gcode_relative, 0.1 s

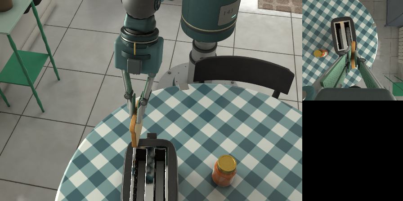R 578 -788 339, 22 -23 -95, -71 -70 1, 11. Camera 1061 -1045 1081, -52 33 -79, 55 83 -2

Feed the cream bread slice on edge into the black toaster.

G91 G1 X20.5 Y-1.6 Z-2.3 A0.3 B0.5 C1.6 S10.8
